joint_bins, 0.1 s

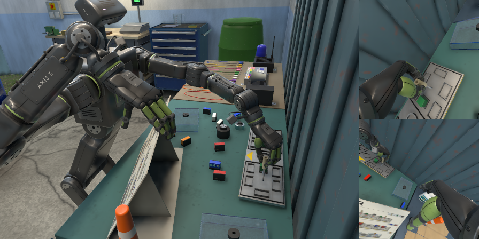R joints 110 82 -65 115 91 -98 32, 381 -382 376, 0 0 -100, 100 0 0, 96, tips 15 -12 123, 21 106 124, 4 106 125, -13 107 122, -28 104 102. L joints 82 -4 -85 41 70 -50 18, 662 -87 105, 2 -1 -100, -86 51 -2, 8, tips 15 -34 124, 24 -56 125, 7 -57 125, -10 -43 56, -22 -41 51. Torso joints 464. Base. Camera 617 -826 660, -29 83 -48, 95 31 -5

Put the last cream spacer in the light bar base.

128 128 128 128 128 128 128 255 128 128 128 128 128 128 128 128 128 128 128 128 128 128 128 125 128 127 128 127 130 128 0 128 128 128 128 128 128 128 128 128 128 128 128 128 128 128 128 128 128 128
